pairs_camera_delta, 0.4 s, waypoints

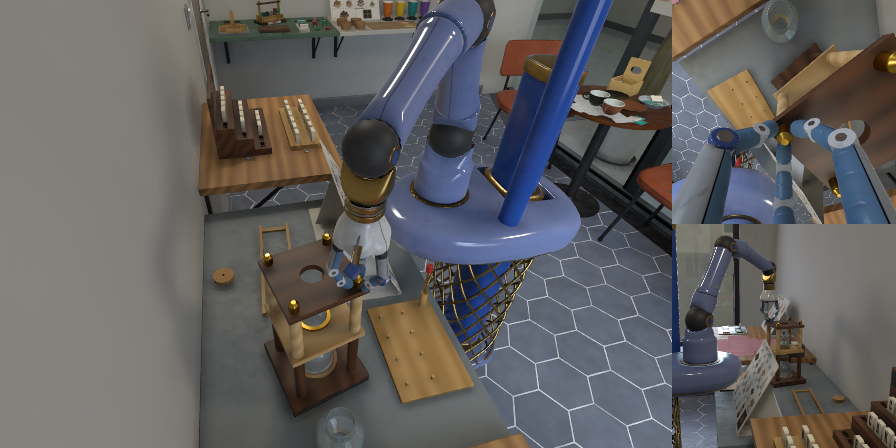R 38 95 655, -3 76 65, -74 -45 50, 17, tips 0 -16 146, 14 9 146, -15 9 146. Base. Camera 815, 2 -77 -64

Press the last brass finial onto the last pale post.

position x=+1 y=-17 z=-12 grip=+7 thumb thumb_x=+0 thumb_y=-4 thumb_z=+0 index index_x=+2 index_y=+1 index_z=+0 middle middle_x=-2 middle_y=+1 middle_z=+0
